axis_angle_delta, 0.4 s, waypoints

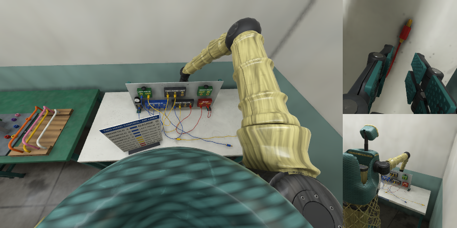R 869 -236 91, 0 7 -100, 100 -5 0, 30. Base. Head -10 55. Camera 121 -12 866, 56 -10 -82, -17 -99 0

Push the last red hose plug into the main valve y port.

position: 0.0 2.2 -1.4; rotation: -0.03 0.01 1.00 2.9
base: 0.0 0.0 0.0
